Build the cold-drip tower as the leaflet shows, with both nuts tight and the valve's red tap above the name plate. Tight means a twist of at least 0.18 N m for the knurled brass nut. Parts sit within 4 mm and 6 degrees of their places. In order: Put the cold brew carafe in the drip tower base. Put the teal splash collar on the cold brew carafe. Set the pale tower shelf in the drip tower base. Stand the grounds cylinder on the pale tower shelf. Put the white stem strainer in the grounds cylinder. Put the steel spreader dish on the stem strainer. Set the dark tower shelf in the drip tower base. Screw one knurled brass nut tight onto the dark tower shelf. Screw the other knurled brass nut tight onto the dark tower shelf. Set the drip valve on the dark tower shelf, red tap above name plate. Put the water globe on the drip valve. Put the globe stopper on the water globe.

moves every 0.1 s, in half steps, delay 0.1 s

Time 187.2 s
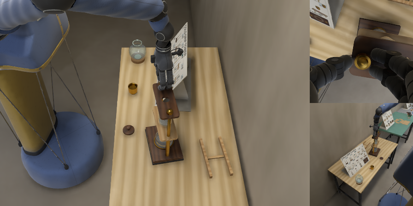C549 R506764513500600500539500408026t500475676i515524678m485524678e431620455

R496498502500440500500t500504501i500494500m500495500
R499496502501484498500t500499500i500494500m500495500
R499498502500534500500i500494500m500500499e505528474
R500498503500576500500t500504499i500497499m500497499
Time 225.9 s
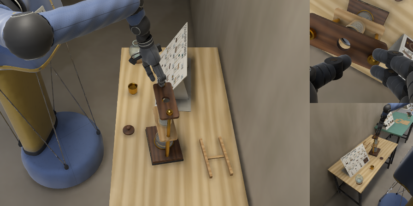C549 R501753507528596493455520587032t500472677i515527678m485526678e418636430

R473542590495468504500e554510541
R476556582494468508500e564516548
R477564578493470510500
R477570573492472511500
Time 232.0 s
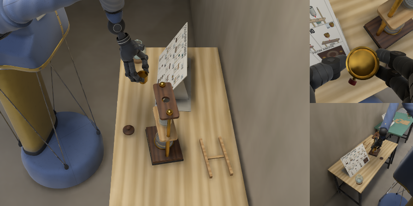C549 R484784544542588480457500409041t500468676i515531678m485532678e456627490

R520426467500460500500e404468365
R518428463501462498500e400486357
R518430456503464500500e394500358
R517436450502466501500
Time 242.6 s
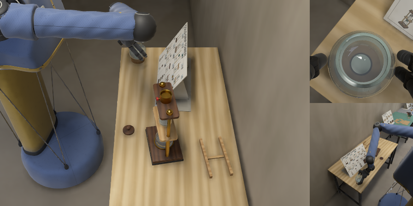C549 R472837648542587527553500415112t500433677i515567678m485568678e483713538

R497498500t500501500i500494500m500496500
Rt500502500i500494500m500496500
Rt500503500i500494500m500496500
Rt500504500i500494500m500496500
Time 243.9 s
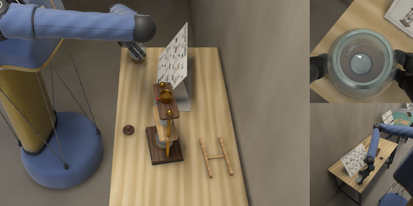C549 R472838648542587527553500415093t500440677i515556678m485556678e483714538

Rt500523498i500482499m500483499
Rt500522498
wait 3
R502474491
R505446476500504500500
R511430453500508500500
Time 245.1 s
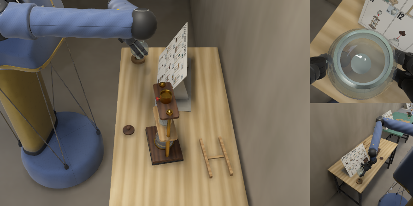C549 R476819631544587524547500412092t500441677i515556678m485555678e484699525

R524444408500514500500
R525444411500512500500
R525444411497512500500e479446412
R526444412497514500500e475444414
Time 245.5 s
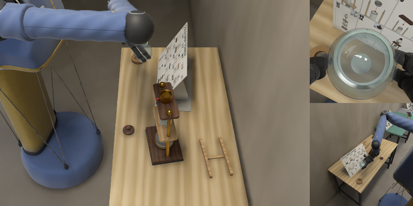C549 R482807610546586520538501407092t500441677i515556678m485555678e481688505

R527442415498514499500e469444409
R527440415498512499500e463446407
R527438415499512502500e458454406
R529436419499514502500e456456409
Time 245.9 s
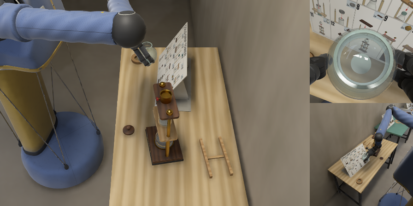C549 R488795590548586515529500404092t500441677i515556678m485555678e474675486

R530438420500514500500e451454413
R527436420498512499500
R526432419498510499500
R525430421500510500500
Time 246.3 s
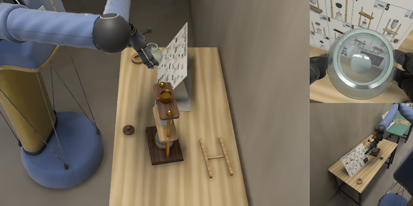C549 R495779569549586510519501402092t500441677i515556678m485555678e460662462

R523430420500510500500
R519430422497508500500e430464420
R516428422e423466422
R512426424500504500500e417472420
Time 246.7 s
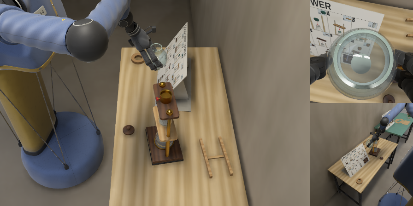C549 R499766553549587507514500401092t500441677i515556678m485555678e449656448

R509426422e413480419
R504430418e411486423
R505436414
R506444409
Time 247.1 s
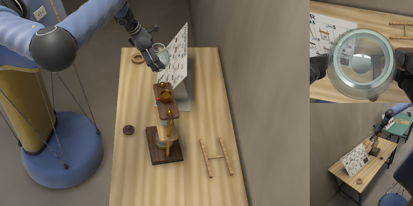C549 R501749532549587507512501401092t500441677i515556678m485555678e424650427

R505452406
R503462402e408520433
R503470400e407524437
R502480401e412534441
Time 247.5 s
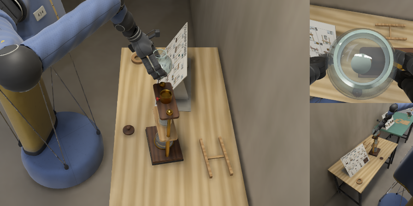C549 R502742512549587507512501401092t500441677i515556678m485555678e409653416

R501486406e420536450
R501496426e439530464
R502504451
R500504480
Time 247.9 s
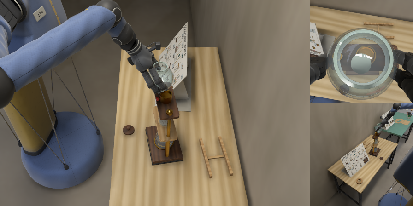C549 R503741493549587507512501401092t500441677i515556678m485555678e393659405

R500500497
R498496503498500499500
hold
R500496503
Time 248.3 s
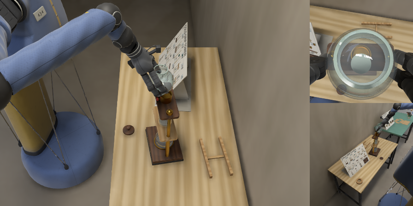C549 R503741491550587507512500401092t500441677i515556678m485555678e391660404

R519500504
R535504506500500503500
R530506507
R512508507
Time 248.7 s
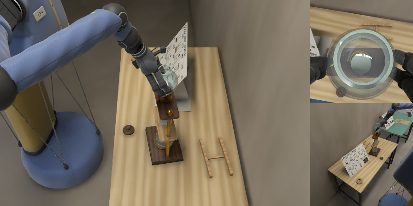C549 R508743491548587507512501401092t500441677i515556678m485555678e394660406

R499508504
R496508502
R498510503
R498514503
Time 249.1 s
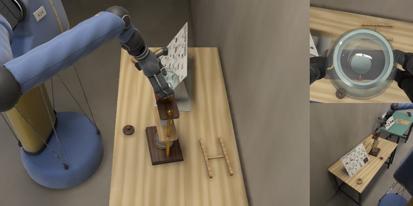C549 R509746492549587507512501401092t500441677i515556678m485555678e396662406

R499516504
R498514503
R498506503
hold
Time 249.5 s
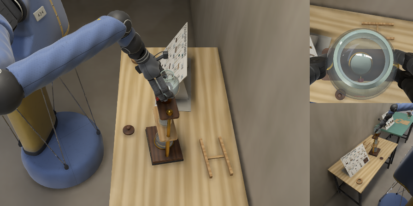C549 R509749492549587507512501401092t500441677i515556678m485555678e397664406

hold
R499498502t500517499i500486499m500487499
Rt500506500i500495500m500496500
Rt500499500i500501500m500501500
Rt500498500i500502500m500502500
Rt500497500i500504500m500504500
Rt500497500i500504500m500505500
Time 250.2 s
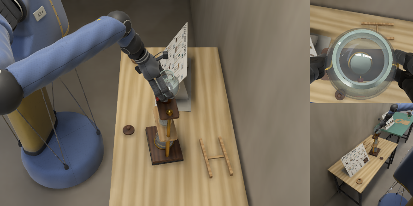C549 R509749492549587507512501401097t500438677i515558678m485557678e397664406

Rt500490500i500511500m500512500
Rt500492500i500509500m500510500
Rt500495500m500507500
hold
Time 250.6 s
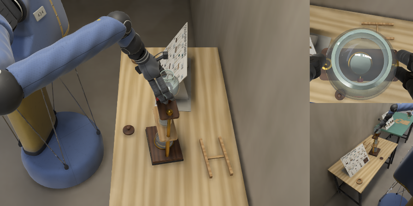C549 R509749492548587507512501401115t500430677i515567678m485567678e397664406

hold
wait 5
R498496506e497496500
hold
hold
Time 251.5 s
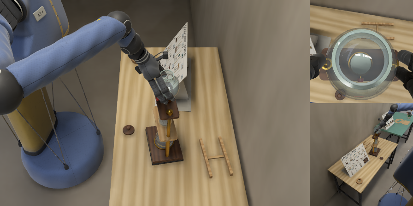C549 R509749492548587507512501401116t500430677i515568678m485568678e397663406

hold
hold
R498474503
R498450503
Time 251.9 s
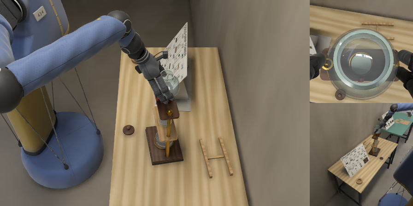C549 R509749492548587507512501401116t500430677i515568678m485568678e397663406

R498438503496500502500
R496434505492500501500t500506500i500496500m500496500
R496428505486502502500t500513500i500488500m500489500e514448525
R491428506479502502500i500488500m500489500e518430536
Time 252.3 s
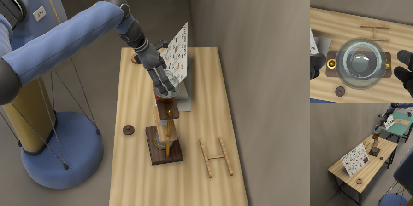C549 R509733492548588502512495401107t500435677i515564678m485565678e397653410

R466452505479506504500i500488500m500488500e502422534
R436486502485510506500t500504500i500488500m500488500e481428526
R416520502494512508500t500503500i500488500m500488500e474464505
R411548505503512512500t500505500i500488500m500488500e480506487
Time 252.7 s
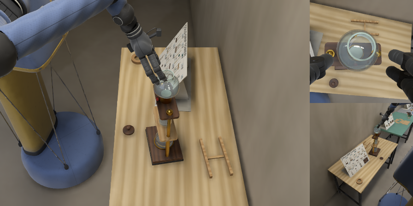C549 R499729492546589491508486401086t500443677i515551678m485552678e396640415

R429574514510510517500t500507500i500488500m500488500e499530484
R449590524512508521500t500510500i500488500m500488500e520538490
R462598531510506523500t500512500i500488500m500488500e535542496
R469600532509504522500t500512500i500495500m500490500e540544497
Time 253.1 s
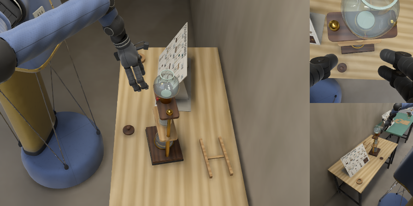C549 R485746495533594494502493400064t500452677i515538678m485538678e396643413

R472600531507502518500t500512500i500495500m500494500e541548498
R472600527505502514500t500512500i500496500m500496500e542552501
R472602524503504512500t500504499i500494499m500496499e543554502
R475602524503504512500t500503500i500498500m500499500e545558504
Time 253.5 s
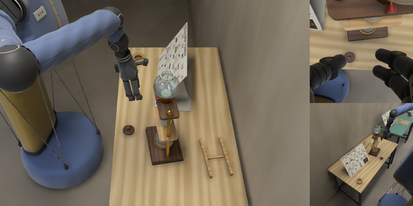C549 R479770501521598497500497400042t500466677i515531678m485530678e407652415

R476602525503502512500t500504499i500497499m500497499e545560507
R476604525502502511500t500511498i500494499m500493499e545562507
R478604523503504510500t500501500i500499500m500499500e543564510
R478602523503504510500t500499501i500502501m500502501e542566511
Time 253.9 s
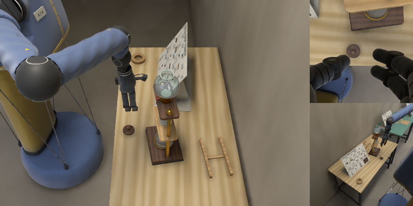C549 R474794506512599498498499400031t500472675i515526677m485526677e419664418

R476602522501502508500e540570513
R476604522501502508500e538572513
R480602520501502508500e535574514
R483596520502502507500m500501500e531570516
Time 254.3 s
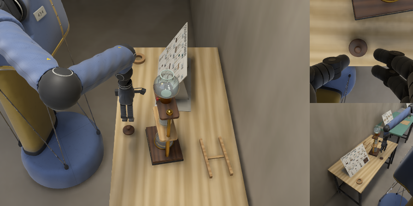C549 R468820511503600499495499400037t500469677i515529678m485529678e432682423

R485574514501502506500e520558510
R490550510500502503500e507542500
R494524505e500524497
Re495508494
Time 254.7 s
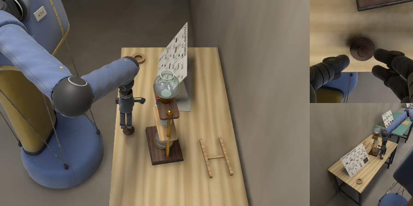C549 R466833513500600500494500400038t500469677i515529678m485529678e436691425

hold
hold
R503522502
R505544504t500505500i500496500m500495500
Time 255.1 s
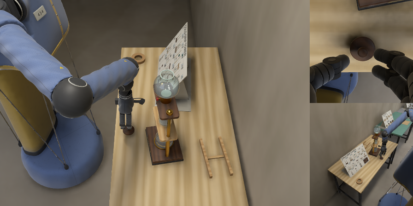C549 R466833513500600500494500400038t500469677i515529678m485529678e436691425

R503550502i500495500m500494500
R499542502t500505500i500495500
R498522503t500505500i500495500m500494500
R498504503t500505500i500495500m500494500
